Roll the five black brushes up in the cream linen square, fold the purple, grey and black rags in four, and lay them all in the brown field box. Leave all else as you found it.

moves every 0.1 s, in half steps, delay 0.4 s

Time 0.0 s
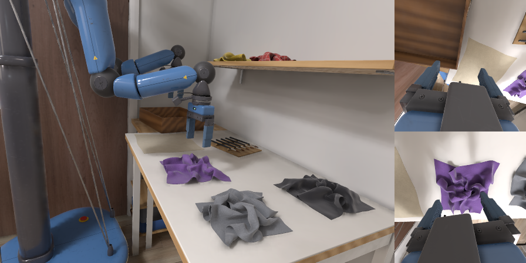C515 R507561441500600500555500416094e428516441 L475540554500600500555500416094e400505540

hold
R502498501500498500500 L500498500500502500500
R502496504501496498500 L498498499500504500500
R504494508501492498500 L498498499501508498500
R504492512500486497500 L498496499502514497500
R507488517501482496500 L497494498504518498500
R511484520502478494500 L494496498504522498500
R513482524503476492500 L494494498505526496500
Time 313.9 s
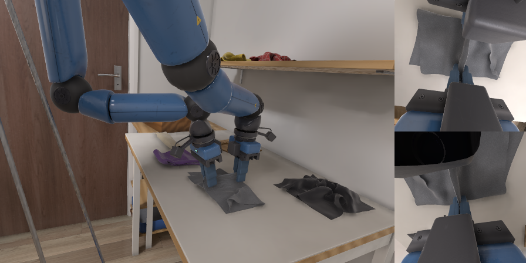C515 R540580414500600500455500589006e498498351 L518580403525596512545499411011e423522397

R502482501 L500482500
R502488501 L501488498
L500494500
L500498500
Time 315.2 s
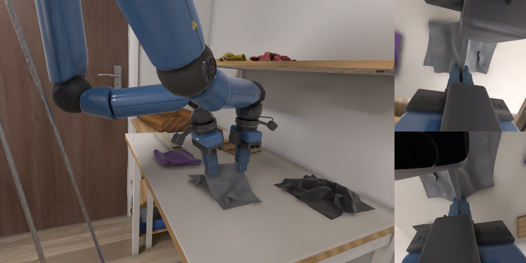C515 R541572414501600501455500589006e496500349 L518571403525596512545499411011e424522397

R503468499500504500500 L499468502500504500500
R504470500500506500500 L500470504500504500500
R504472500500506500500 L501472507500506500500
R506472501500510500500 L503472508500510500500
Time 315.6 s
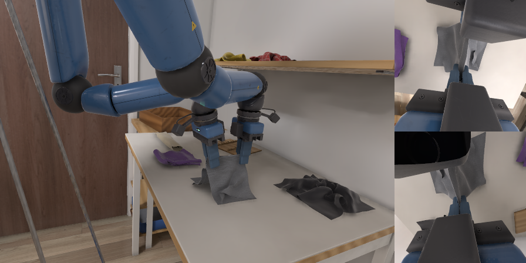C515 R541566414500600501456499590006e496501348 L518566403526596511544499410011e424522397

R506472501500512500500 L502470510500512500500
R508472502500514500500 L503472513500514500500
R508474502500516500500 L502476514500516500500
R508478502500518500500 L503480515500518500500
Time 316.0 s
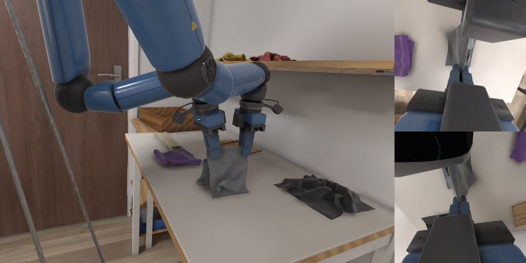C515 R542559414500600501460499592006e496501348 L518558404526596511540499409011e426522397

R508482502500518500500 L503482515500518500500
R506486501500518500500 L503486515500516500500
R506488501500518500500 L505488516500518500500
R506490501501520498500 L504490518503520499500
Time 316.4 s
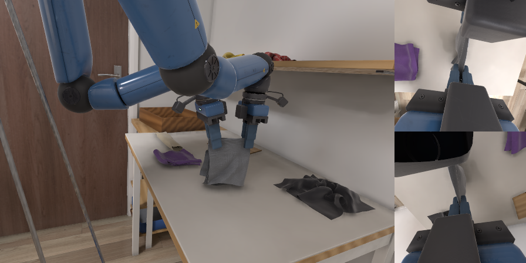C515 R543553415500600501470499595006e498500349 L519552407527596508530499405011e427522398

R505490503501522498500 L503492520503520499500
R504490502500522500500 L504492522501522498500
R504490502500524500500 L504492522501524498500
R504492502501524498500 L506492523501524498500
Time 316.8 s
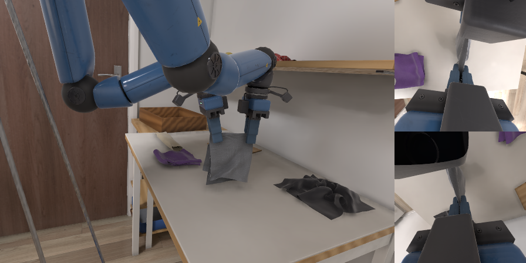C515 R545549415500600501484499599006e499499349 L520549411528596504517499401010e430521399

R505492503501524498500 L506492523501524498500
R504494502501526498500 L506494523502526501500
R504494502501526498500 L506496523502526501500
R504496502503524499500 L505496525501524498500
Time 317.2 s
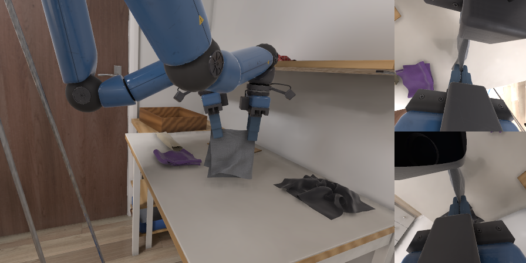C515 R546547415501600501501499600006e499498350 L521547415529596500500500400006e431521400

R504496502503524499500 L506496523501524498500
R503496499500524500500 L507496522501524498500
R500496500500524500500 L507496522501524498500
R500498500501524498500 L507498522503524499500
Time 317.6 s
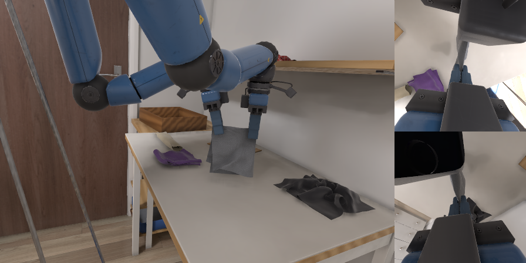C515 R547546416503600502518498598006e499498350 L522546420529596496482501402006e435521402

R500500500501522498500 L510500521503522499500
R499500502503522499500 L510498521503522499500
R498500504504522497500 L508498520503522499500
R498500504504524497500 L510498521504522497500
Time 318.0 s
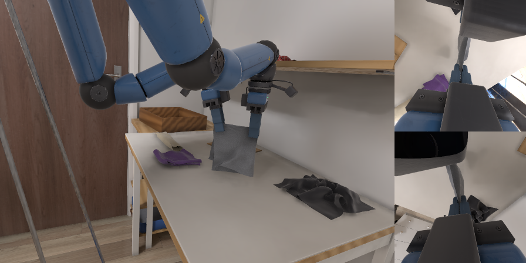C515 R547545416503600502536497593006e499497350 L524545425529595490465501406006e438520405

R497498505503524499500 L510500521504522497500
R496498507503522499500 L510498521504522497500
R496498507504522497500 L511498522503522499500
R497500505504522497500 L510500521503522499500
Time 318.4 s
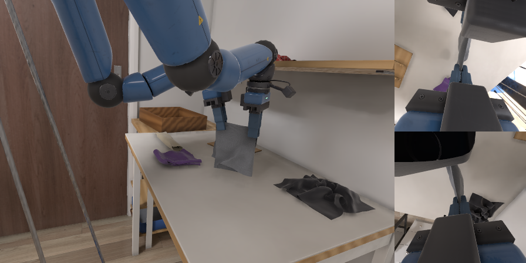C515 R547545417505600503553494585006e499498350 L526545430528595487447504415006e442518408

R497500505501520498500 L511498519504522497500
R497500505501520498500 L510498516501520498500
R497498505503520499500 L510498516501520498500
R497498505503520499500 L508500515503518499500
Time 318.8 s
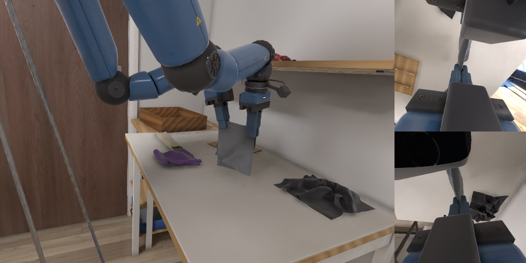C515 R547545418507600504567492574006e498499350 L528545435527595484433506426006e445517411

R497500505503518499500 L508500515504518497500
R497500505504518497500 L508500515505518496500
R495500504505518494500 L509500513505518496500
R495502504505516494500 L509500513505516494500
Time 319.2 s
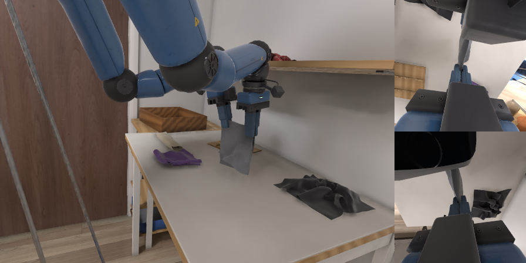C515 R546545419509599505578490562006e497499350 L530545439525595481422508438006e449515414

R495504504505514496500 L508500511505514494500
R495502504505512496500 L505502507505512496500
R498502504502508496500 L504500506504508497500
R499502502501504498500
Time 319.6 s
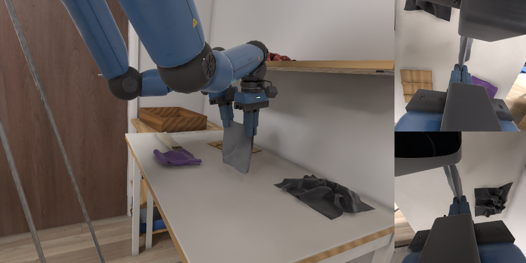C515 R546545420512599506585487552006e496499350 L532545442525595480416511448006e451514416

hold
L500500500
hold
L500500500500502500500
